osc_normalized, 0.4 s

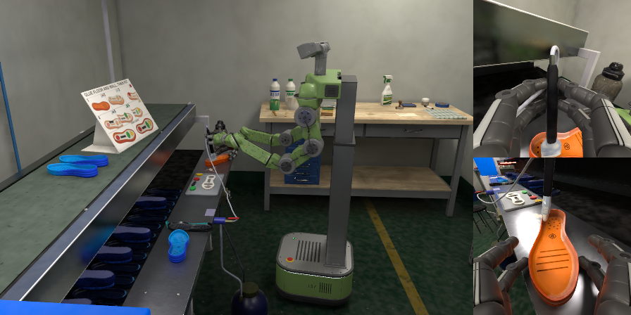R 606 -95 31, 36 87 -35, 92 -39 0, 102, tips 18 -57 146, 18 61 147, -18 48 147, -18 -45 147. L 655 21 182, 79 -60 -12, -59 -80 12, 9, tips 19 12 145, 18 -13 145, -18 -13 145, -18 14 146. Base. Camera -47 2258 869, 22 -92 -33, -97 -23 -1

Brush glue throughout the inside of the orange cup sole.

[0.000, 0.000, 0.000, 0.000, 0.000, 0.000, -0.64, 0.000, 0.000, 0.000, 0.000, 0.000, 0.000, 0.000, 0.000, 0.000, 0.000, 0.000, 0.000, -0.086, -0.141, -0.011, -0.110, 0.059, -0.007, 1.00, 0.000, 0.000, 0.000, 0.000, 0.000, 0.000, 0.000, 0.000, 0.000, 0.000, 0.000, 0.000, 0.000, 0.000, 0.000]
